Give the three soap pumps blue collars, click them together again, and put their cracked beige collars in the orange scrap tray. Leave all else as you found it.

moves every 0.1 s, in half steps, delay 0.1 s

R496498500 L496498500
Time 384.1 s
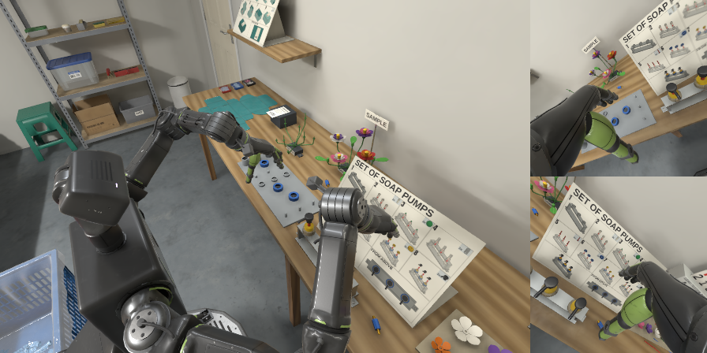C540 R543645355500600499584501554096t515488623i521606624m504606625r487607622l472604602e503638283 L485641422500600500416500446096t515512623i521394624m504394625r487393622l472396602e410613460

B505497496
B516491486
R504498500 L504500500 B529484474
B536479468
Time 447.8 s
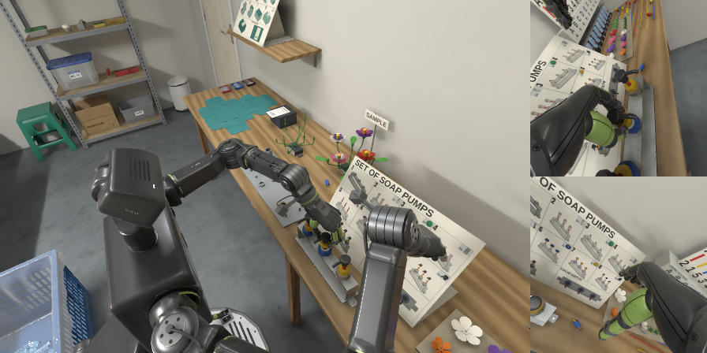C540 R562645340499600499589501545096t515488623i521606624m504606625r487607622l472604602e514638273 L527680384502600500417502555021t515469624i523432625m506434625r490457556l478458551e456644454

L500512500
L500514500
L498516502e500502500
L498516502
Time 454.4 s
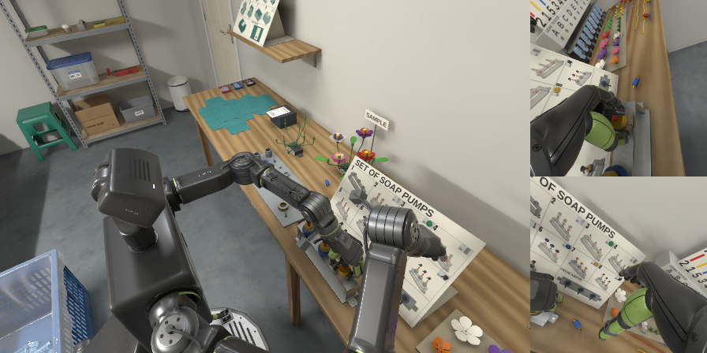C540 R562645340499600499589501545096t515488623i521606624m504606625r487607622l472604602e514638273 L538690364500600500417500556034t515478624i524428625m506429625r490460564l479461557e468645434

L498496500500500498500l500500498
L496492502495500492500r500500497l500500498
L494486502491500485500e490498523
L496478502493500489500t503469490i498517496m500513495r500499497l500499498
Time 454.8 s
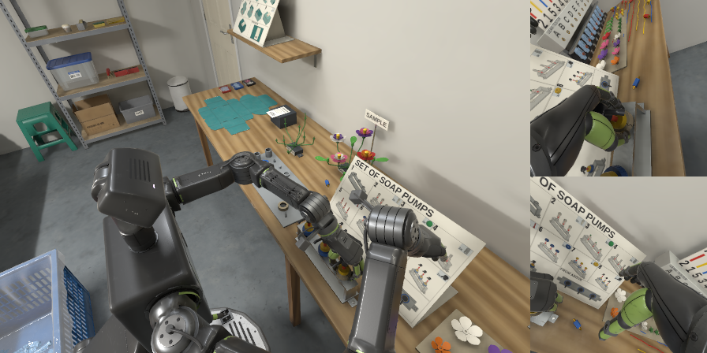C540 R562645340499600499589501545096t515488623i521606624m504606625r487607622l472604602e514638273 L538689364501600500417501556034t515478624i524429625m506430625r490460561l479460555e467646436

L498468500t503468489i498518495m500515494l500499498
L500466500504500506500t503469490m500514495r500499498l500499498
L500460498509500515500t503473492i498515496m499512496r500499498l500499498
L498454498t502476493i498513496m499510496
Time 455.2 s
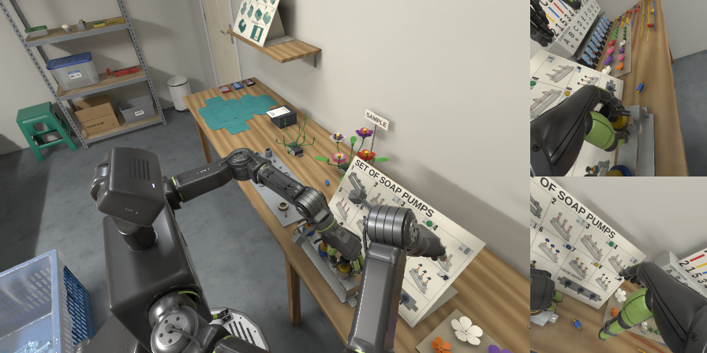C540 R562645340499600499589501545096t515488623i521606624m504606625r487607622l472604602e514638273 L538685364506600496417508555033t515478624i524429626m507430625r490459558l478459552e466643437

L496448500504500504500t502478494i498512497m499509497r500499499e501458482
L495440508t502479495i499511498m500508497r499498499e495456492
L495430512t502480495e494460494
L493428522t502479494i499512497
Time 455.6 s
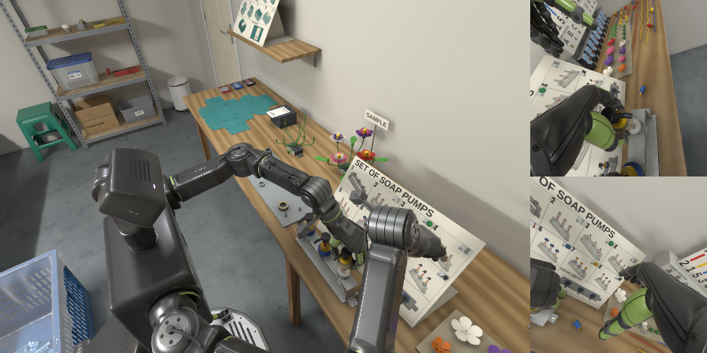C540 R562645340499600499589501545096t515488623i521606624m504606625r487607622l472604602e514638273 L538673364500600500417500556034t515478624i524428625m506430625r490458556l478458551e467635433

L490432533
L482444557
L475456578t502476494i498514497m500511497
L469478596t503473492i498515496m500512496
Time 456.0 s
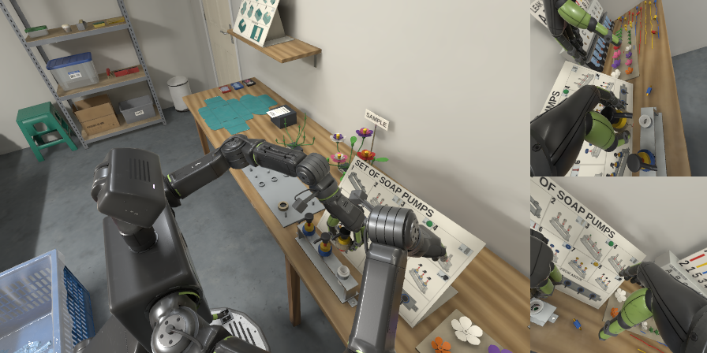C540 R562645340499600499589501545096t515488623i521606624m504606625r487607622l472604602e514638273 L536660371500600500417500556034t515478624i524428625m506429625r490457556l478458551e464629437

L469496606t503471491i498516496m500513495e455510575
L467508610e449516577
L467512610500500500500t503472492m500512496e447518571
L467514608
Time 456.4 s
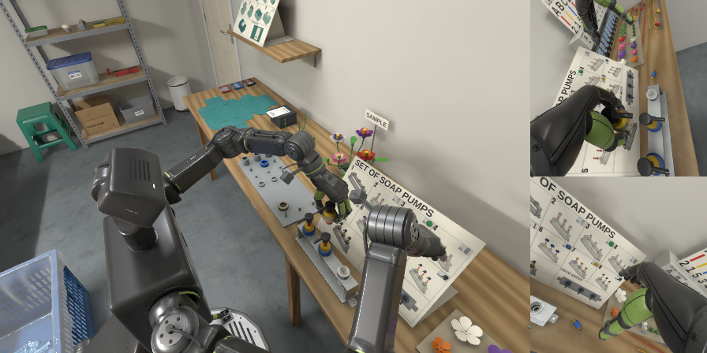C540 R562645340499600499589501545096t515488623i521606624m504606625r487607622l472604602e514638273 L530658393500600500417500555034t515478624i524429625m506430625r490457556l478458551e454630453

L469514610t503474492i498515496
L469512610
L467512610t503476493i498513497m499510496
L467512610t503476494m499510497e443520542
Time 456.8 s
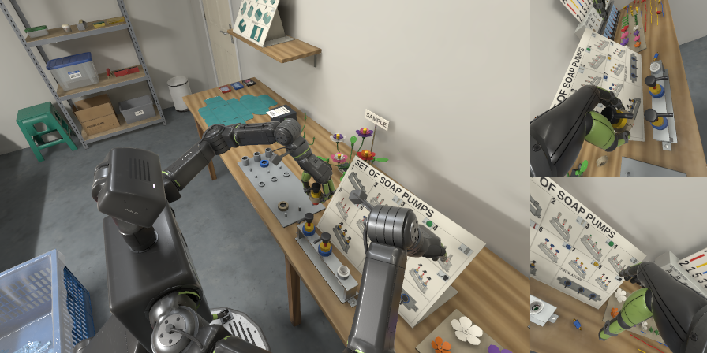C540 R562645340499600499589501545096t515488623i521606624m504606625r487607622l472604602e514638273 L523661417500600500417500555034t515478624i525429625m507430625r490457556l478458551e442636467

L467514608t503477494e445516536
L469516608e448516531
L469524604
L471544596
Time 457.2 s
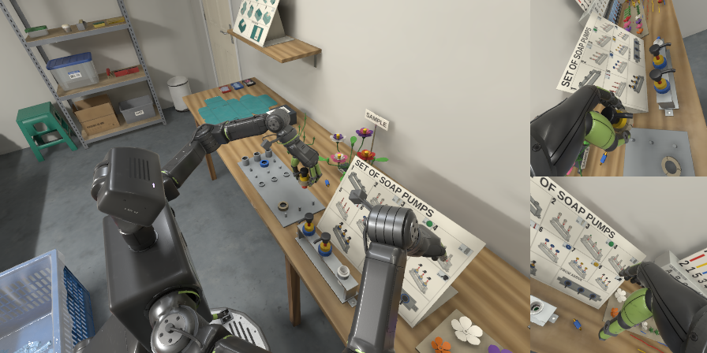C540 R562645340499600499589501545096t515488623i521606624m504606625r487607622l472604602e514638273 L517664437500600500417500555034t515478624i524429625m506430625r490457556l478458551e430640475

L476564583
L482584561
L487592539
L493574520e486528505
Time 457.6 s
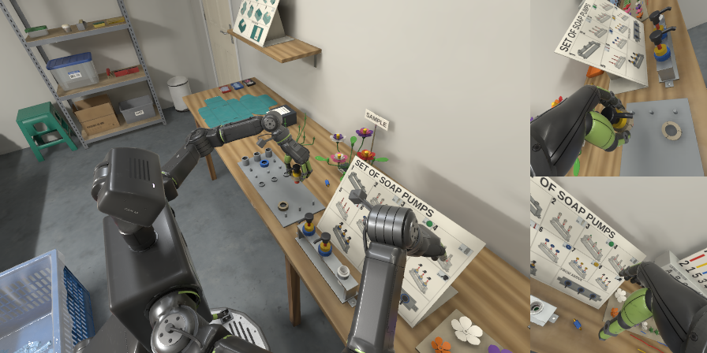C540 R562645340499600499589501545096t515488623i521606624m504606625r487607622l472604602e514638273 L512678458500600500417500556034t515478624i524429625m506430625r490457556l478458551e421648479

L496548506
L498524498
L498512498
hold
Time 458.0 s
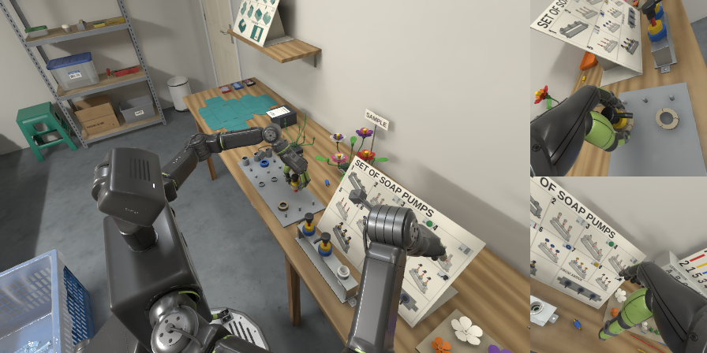C540 R562645340499600499589501545096t515488623i521606624m504606625r487607622l472604602e514638273 L511690461499600500417500556034t515478624i524429625m506430625r490457556l478458551e419653480

hold
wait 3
L500498498
hold
hold
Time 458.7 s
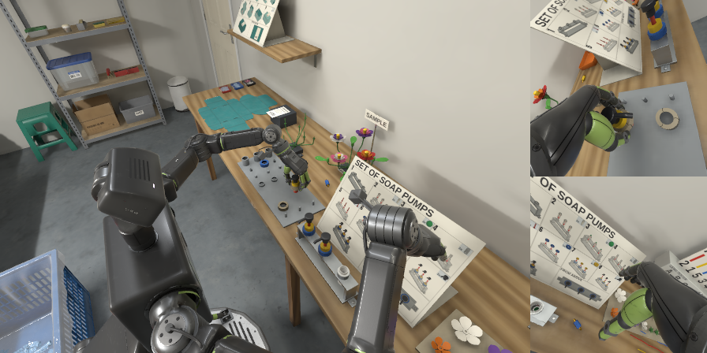C540 R562645340499600499589501545096t515488623i521606624m504606625r487607622l472604602e514638273 L511691461500600500417500556034t515478624i524429625m506430625r490457556l478458551e419653480

hold
L496512500
L496530502
L498546502
L498550502
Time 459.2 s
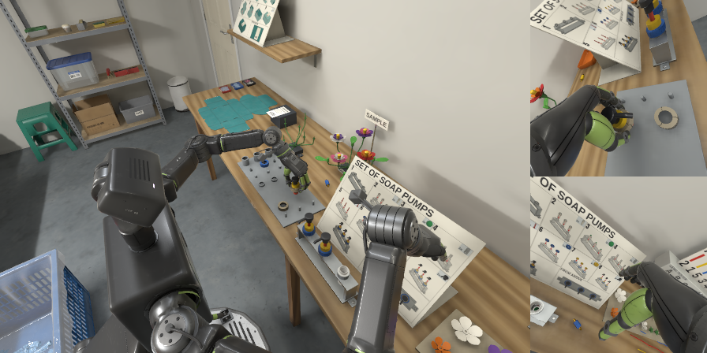C540 R562645340499600499589501545096t515488623i521606624m504606625r487607622l472604602e514638273 L511694461500600500417500556034t515478624i524429625m506430625r490457556l478458551e419655480

L498542500
L498532500
L498522500
L498514500
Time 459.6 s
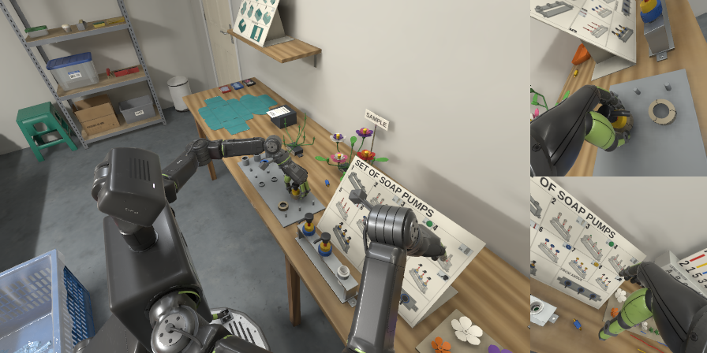C540 R562645340499600499589501545096t515488623i521606624m504606625r487607622l472604602e514638273 L511703461500600500417500556034t515478624i524429625m506430625r490457556l478458551e418659480

L498508500
hold
hold
Lt501488498i499507499m500505499
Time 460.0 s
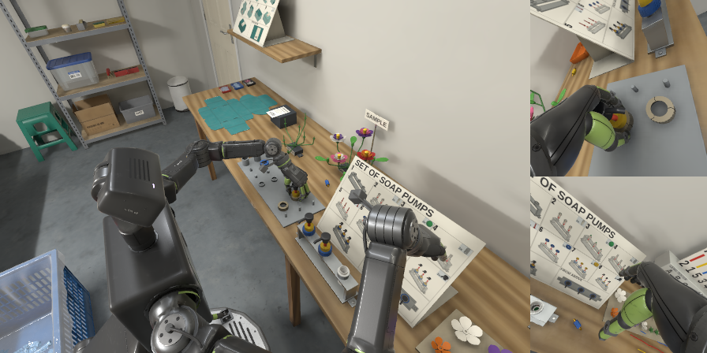C540 R562645340499600499589501545096t515488623i521606624m504606625r487607622l472604602e514638273 L511706461500600500417500556034t515478624i524429625m506430625r490457556l478458551e418660480

L498498498t500501500i500501500m500501500
L498496500t500502500i500498500m500498500
L498494500t500504500i500496500m500496500
L498480500t500507500i500491500m500491500r500501502l500501501
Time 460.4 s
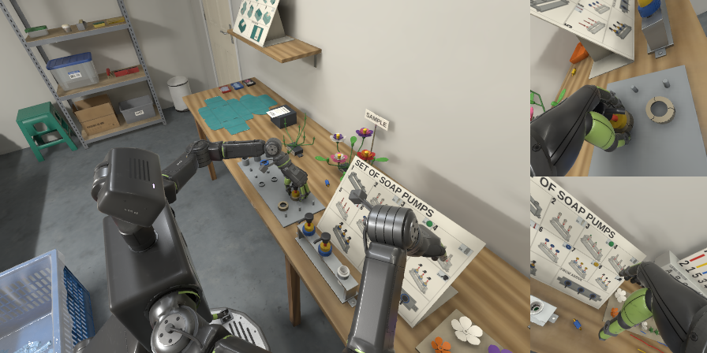C540 R562645340499600499589501545096t515488623i521606624m504606625r487607622l472604602e514638273 L511706461499600500417500556037t515481624i524428626m506429625r490457556l478458551e418660480

L498460498m500492500r501504503l501503503e500480502
L498432500t500504500i499496500m500495500r500501505l500501504e504468502
L498412502r500501504l501501503e508464501
L493404510t500499500r500499505l500499504e506464500
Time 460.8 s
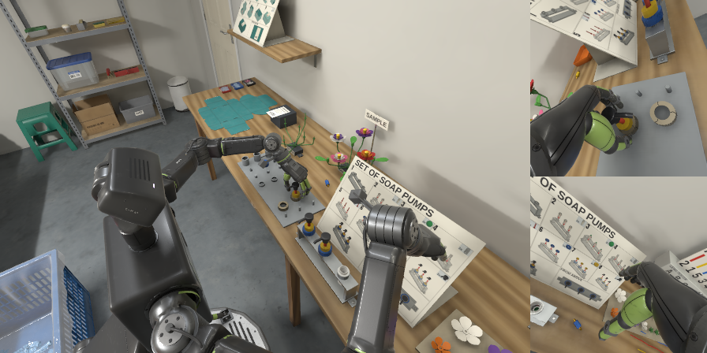C540 R562645340499600499589501545096t515488623i521606624m504606625r487607622l472604602e514638273 L511698461500600500417500556052t515487624i524420626m506420625r490460559l478461553e418656480

L487408521500498500500r500501505l501501504e498462504
L471434546500494500500l501501504
L457466567500492500500r500500502
L448496583500492500500r500500501
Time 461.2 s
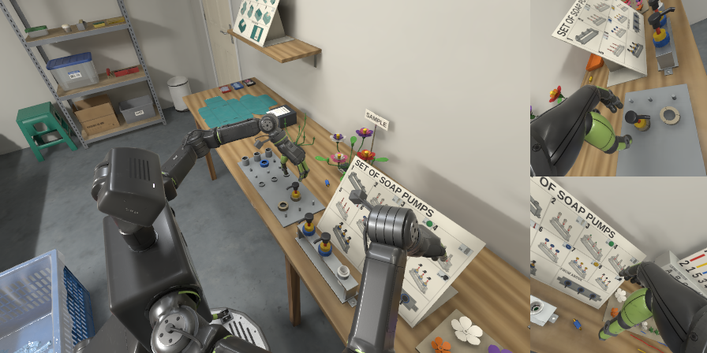C540 R562645340499600499589501545096t515488623i521606624m504606625r487607622l472604602e514638273 L508680466500600500416500554051t515486624i523420626m506420625r490460565l479461558e416649481

L448512587500492500500
L448520587500492500500
L448520587500492500500
L446522587500492500500e464500506
